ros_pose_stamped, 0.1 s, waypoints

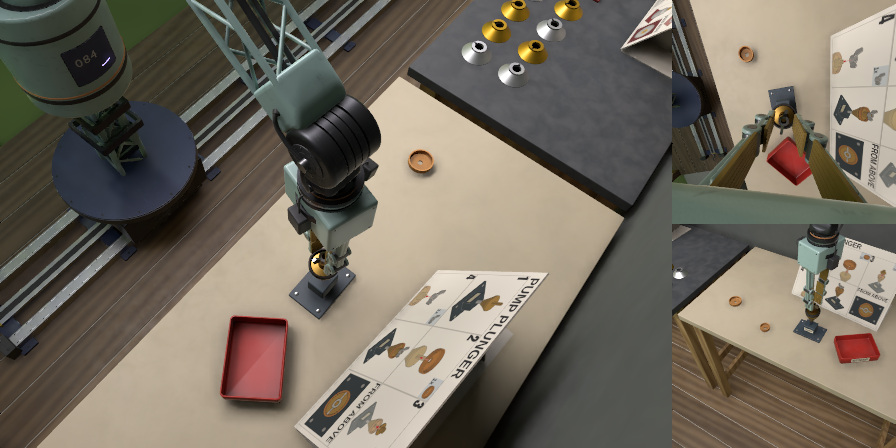R 956 -100 1023, 0 0 -100, 95 -31 0, 37. Camera 1167 -403 1896, -24 37 -90, 78 62 5
pose: {position: {x: 0.9556, y: -0.1004, z: 1.0231}, orientation: {x: 0.808, y: 0.589, z: 0.000, w: 0.000}}
gripper: {position: 0.0370}

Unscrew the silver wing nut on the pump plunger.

pose: {position: {x: 0.9554, y: -0.1003, z: 1.0208}, orientation: {x: 0.808, y: 0.589, z: 0.001, w: 0.002}}
